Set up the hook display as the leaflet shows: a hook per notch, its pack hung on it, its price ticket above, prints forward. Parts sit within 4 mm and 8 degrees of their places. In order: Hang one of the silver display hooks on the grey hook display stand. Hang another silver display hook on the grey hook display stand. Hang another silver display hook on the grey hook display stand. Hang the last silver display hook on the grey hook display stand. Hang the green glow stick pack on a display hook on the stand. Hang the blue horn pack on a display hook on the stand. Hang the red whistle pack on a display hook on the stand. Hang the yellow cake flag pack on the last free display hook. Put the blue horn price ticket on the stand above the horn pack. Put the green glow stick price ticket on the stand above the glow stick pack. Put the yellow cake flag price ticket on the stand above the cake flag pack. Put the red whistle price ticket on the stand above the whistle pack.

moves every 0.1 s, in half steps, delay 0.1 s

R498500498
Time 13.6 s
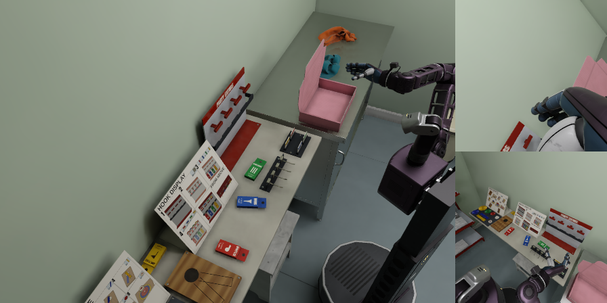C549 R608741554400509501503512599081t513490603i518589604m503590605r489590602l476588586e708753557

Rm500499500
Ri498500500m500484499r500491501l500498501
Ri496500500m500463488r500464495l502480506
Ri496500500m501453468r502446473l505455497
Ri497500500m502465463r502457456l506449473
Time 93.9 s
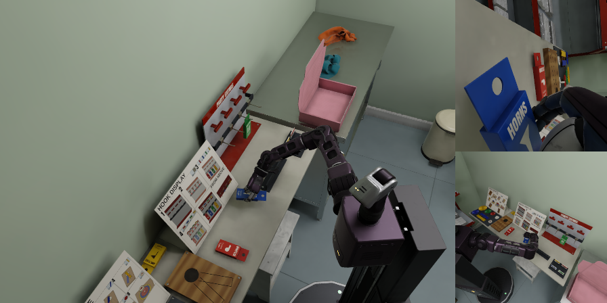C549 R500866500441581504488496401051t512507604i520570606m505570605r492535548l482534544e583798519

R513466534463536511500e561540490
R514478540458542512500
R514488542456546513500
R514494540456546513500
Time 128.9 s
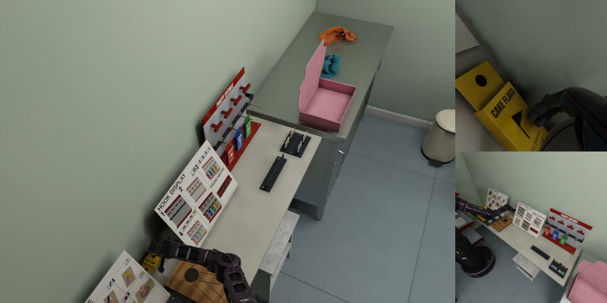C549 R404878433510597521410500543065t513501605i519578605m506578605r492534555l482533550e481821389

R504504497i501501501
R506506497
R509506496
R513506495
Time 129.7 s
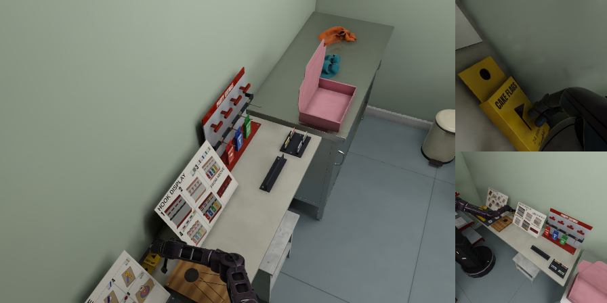C549 R407878433509597521410499543067t513501605i521582605m506578605r492534555l482533550e484822389

R513504495i500494501
Ri500494501
Ri500493501
Ri499493501
Ri499493501
Rt500494500i500499501m499506500
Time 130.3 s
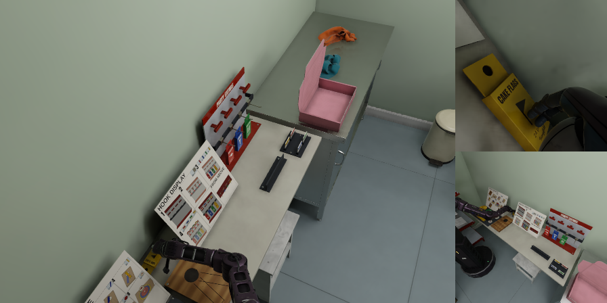C549 R408878433509597521410499543066t513501605i520580605m506578605r492534555l482533550e487822390

R502498498497500496500t500489499i500506501m499511500
R498492498i500507500
R488492500i500507499
R484494499i500504499
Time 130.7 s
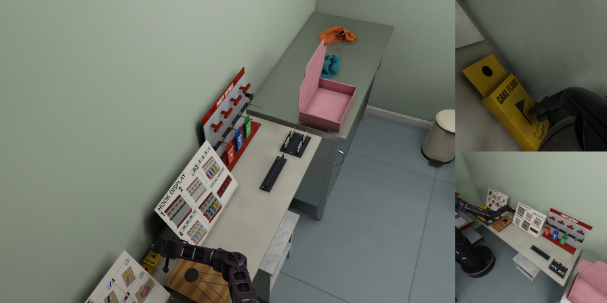C549 R408878433510597520410500543081t513491604i520586605m505588606r492534555l482533550e486822390

R482496500i500503499
R482498500
R482498500
R482500500
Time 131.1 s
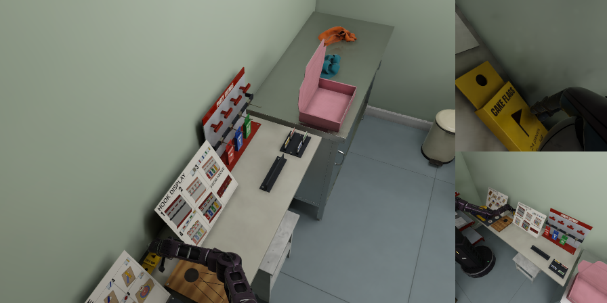C549 R404877433510597520410501543081t513490603i520589604m505589605r492534555l482533550e482821389

R484502499
R487504498
R494502499
hold
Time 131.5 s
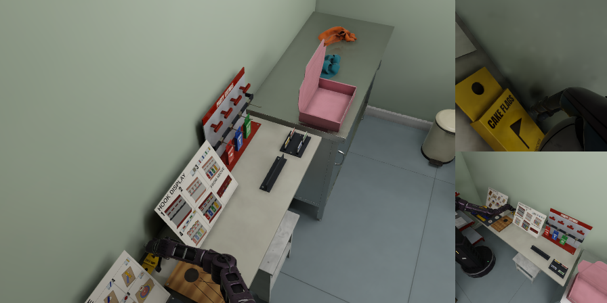C549 R401878434510597520410501543081t513490603i520589604m505589605r492534555l482533550e477821388

hold
hold
R499506496
R499512496
R499516496
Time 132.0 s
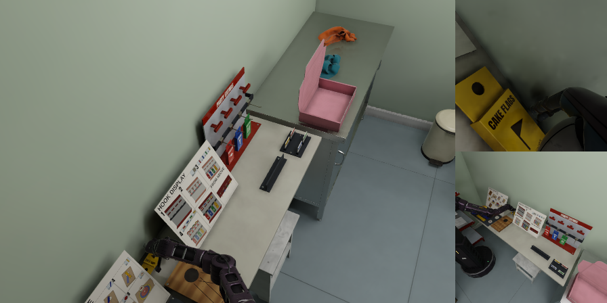C549 R400879434510597520410501543081t513490603i520589604m505589605r492534555l482533550e477821387

R502514498
R507508495
R515502491
R518498488
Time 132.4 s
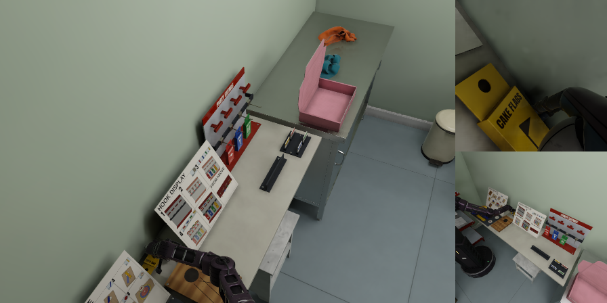C549 R401882433510597520410501543081t513490603i520589604m505589605r492534555l482533550e476822387

R518498488
R518498488
R517498491
hold
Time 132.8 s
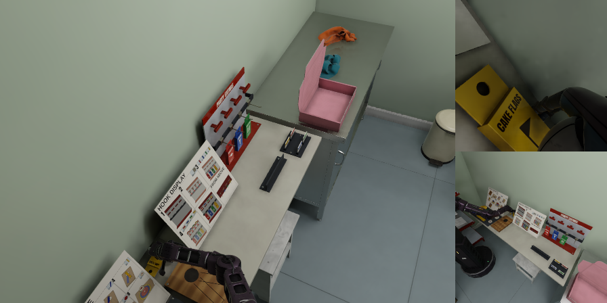C549 R405882431510597520410500543081t513490603i520589604m505589605r492534555l482533550e481823388

R503500495
hold
hold
hold
R496498501500494502500t500509501i500495501m500496500
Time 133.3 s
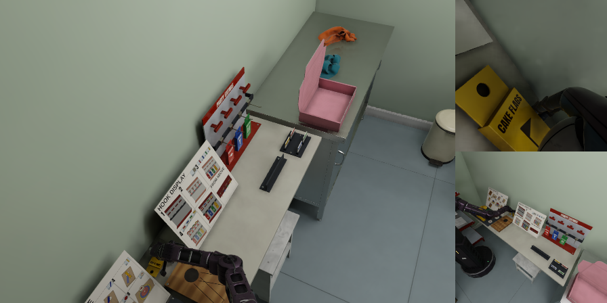C549 R405882431510597520410501543081t513490603i520589604m505589605r492534555l482533550e483823388

R489498504500490502500
R487498507500490500500i500494501m500496500
R489498504502492500500i500495500m500496500
R492498502i500496500m500496500
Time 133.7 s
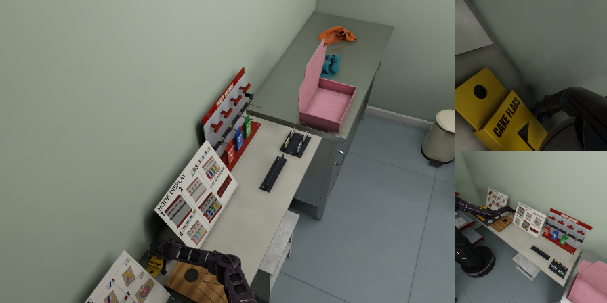C549 R404882432509598520408500538074t513498604i520584605m505585605r492534555l482533550e481822388

Rm500495500
R502498498500498500500
Rt500506500i500495500m500495500
Rm500495500
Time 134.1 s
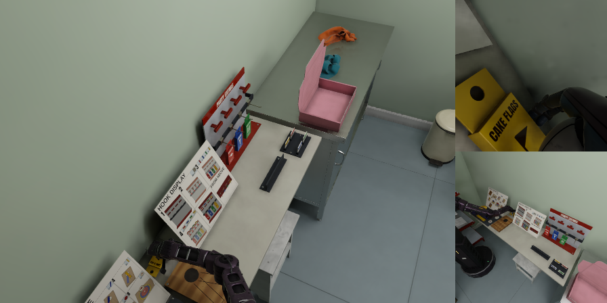C549 R402882433508597521407500536069t513499604i520580605m505580605r492534555l482533550e480822388

Rt500506500i500495500m500495500
Rt500506500i500495500m501495500
Rt500506500i500495500m501495500
Rt500505500i500495500m500495500
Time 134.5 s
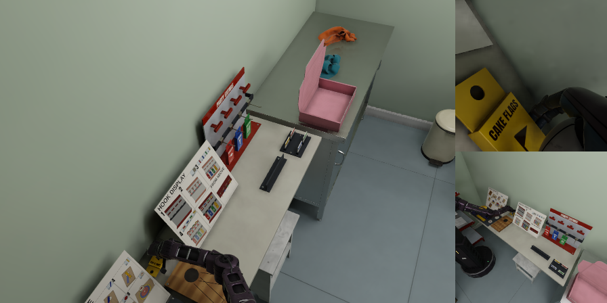C549 R402882433508597521406500535056t513506604i520574605m505574605r492534555l482533550e480822388

Rt500501500i500499500m500499500
Rt500507500i500498500m500498499
Rt501514499i500495500m500495499r500500498l500500498
Rt501517499i500493500m500493499l501500498
Ri499492500r500500497
Rt501516499i499491500m500491499l501501498
Rr500500498l500500498
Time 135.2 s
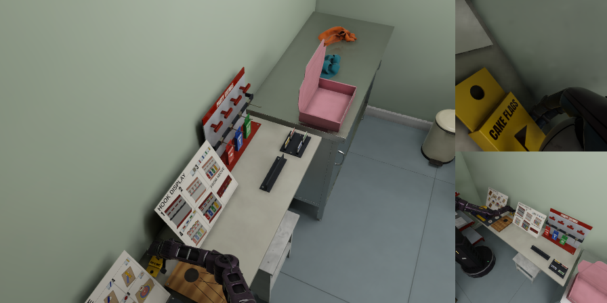C549 R403882433508597521406500535051t513509605i520572605m506572605r492533553l482533548e480822388

Rt501516498r500500498l500500498
hold
Rr500500498l500500498
R500498498e496510491
Re493532475
Rr500501498l500501499e486548462
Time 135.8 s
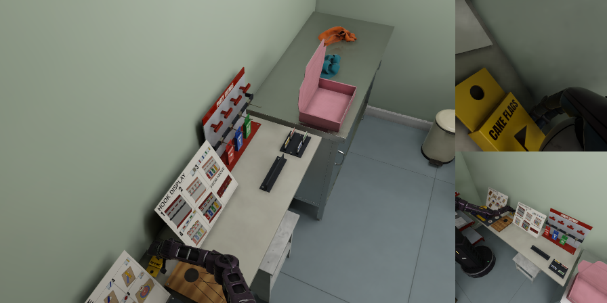C549 R402882433508597521406500535051t513509605i520572606m506572605r492533550l482534544e480823387

Re479552453
Re472546450
Re464540450
Re458532449
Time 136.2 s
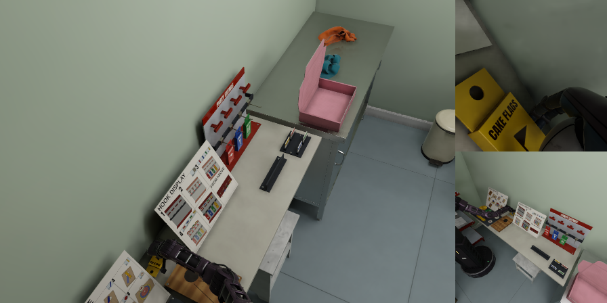C549 R402882433508598521406500535050t513509605i520572606m506572605r492534548l482534543e476833379

Re451522448
Re448512451
Re444504454
Re441494457
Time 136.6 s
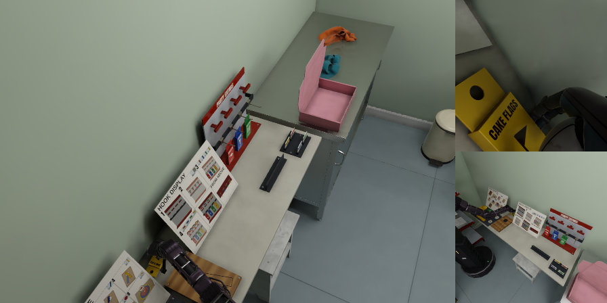C549 R402882433508598521406500535050t513509605i520572606m506572605r492534548l482535543e467838368

R502494498e444486464
R502476498500502500500e463488477
R502456500501504504500e482494489
R502436502498508509500
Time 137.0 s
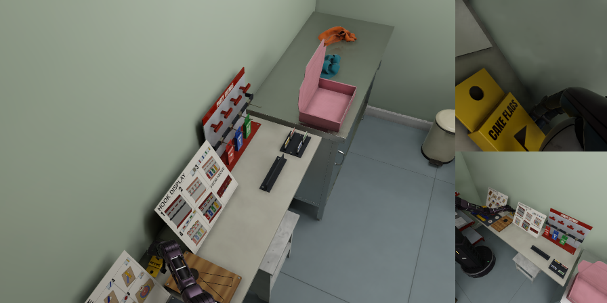C549 R402880432507598520407500536050t513509605i520572606m506572605r492534548l482535543e457837360

R508426498495514515500
R525418491490520524500
R539422482489522527500
R541446482494516520500
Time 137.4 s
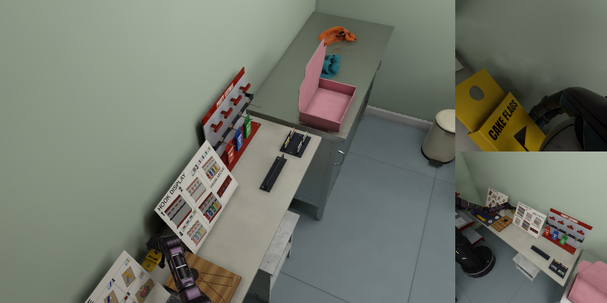C549 R404866432498599517411491544050t513509605i520572606m506572605r492534548l482535543e455837357

R534474485496508511500
R528488488497504507500
R526490489497504505500
R526490487497506505500
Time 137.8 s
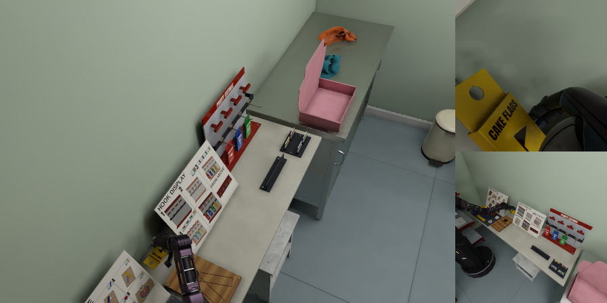C549 R411859429489598513416484552050t513509605i520572606m506572605r492534548l482535543e456841353

R529482494501508506500e549526513
R531482492500506508500e626546551
R552486476494506511500e656548549
R580484460491510516500e642538517
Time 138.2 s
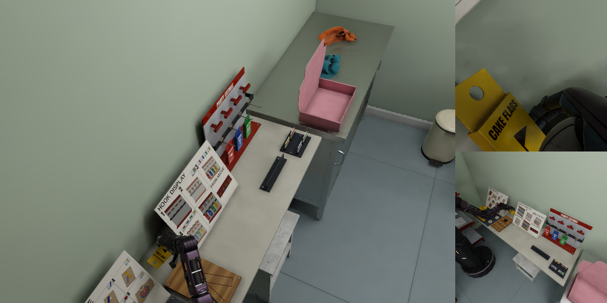C549 R417856427485598514419480556050t513509605i520572606m506572605r492534548l482535543e468847356

R595474453490514520500e625530494
R599472452490516522500e619524485
R599472456492516522500e620514479
R602472458492518522500e625504474
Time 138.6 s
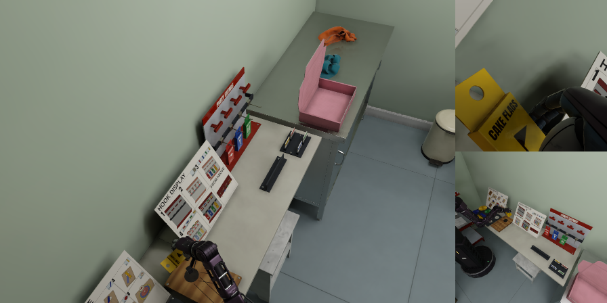C549 R434851419474596510428474564050t513509605i520572606m506572605r492534548l482535543e495853356

R602472460489520527500e627496463
R599474464486524531500e623490450
R585480475485530538500e596490437
R569486489484534544500
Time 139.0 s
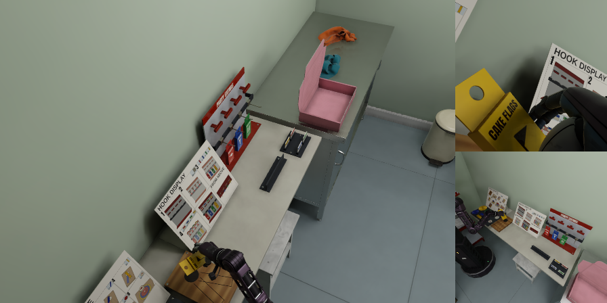C549 R455845411458590508444467576050t513509605i520572606m506572605r492534548l482535543e521853349

R547494501482536546500e485524425
R526500509482536546500e428536433
R509506517482536546500e385538441
R500510520482536544500e358528452
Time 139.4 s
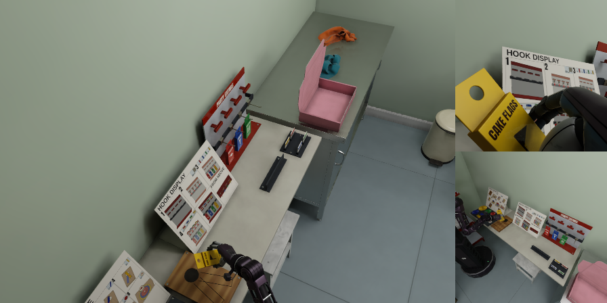C549 R465843411433574511476464590050t513509605i520572606m506572605r492534548l482535543e521857333

R492516524482536544500e340514462
R483520528482538544500e341498470
R475526529482538544500e365486475
R469526530482538544500
